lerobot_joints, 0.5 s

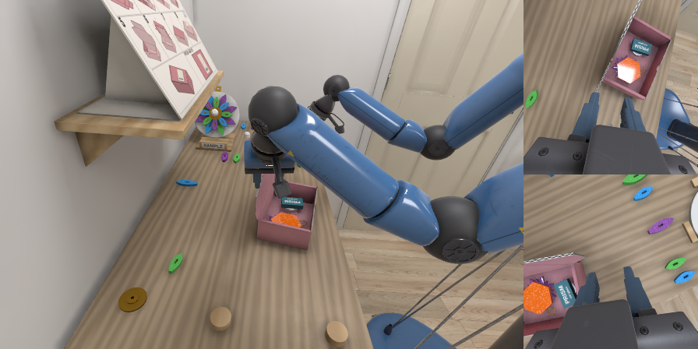R joints 3 22 92 2 -89 -7, 650 -241 174, 43 2 -90, 7 -100 2, 38. L joints 1 32 88 30 -109 -54, 625 124 242, 14 -47 -87, -92 -40 7, 34. Torso joints 717. Base. Camera 472 617 576, 27 -80 -53, -93 -36 7
{"right_j1.pos": 3.5, "right_j2.pos": 22.1, "right_j3.pos": 92.2, "right_j4.pos": 2.4, "right_j5.pos": -89.2, "right_j6.pos": -7.4, "right_grip.pos": 40, "left_j1.pos": 1.5, "left_j2.pos": 31.5, "left_j3.pos": 88.3, "left_j4.pos": 30.0, "left_j5.pos": -109.1, "left_j6.pos": -54.4, "left_grip.pos": 36, "t1.pos": 716.6, "forward.pos": 0.0, "left.pos": 0.0, "turn_left.pos": 0.0}

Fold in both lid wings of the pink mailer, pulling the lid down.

{"right_j1.pos": 7.8, "right_j2.pos": 29.1, "right_j3.pos": 85.3, "right_j4.pos": 16.7, "right_j5.pos": -95.6, "right_j6.pos": -40.5, "right_grip.pos": 36, "left_j1.pos": 4.5, "left_j2.pos": 36.2, "left_j3.pos": 72.5, "left_j4.pos": 35.1, "left_j5.pos": -104.4, "left_j6.pos": -77.9, "left_grip.pos": 36, "t1.pos": 716.6, "forward.pos": 0.0, "left.pos": -0.1, "turn_left.pos": 0.0}
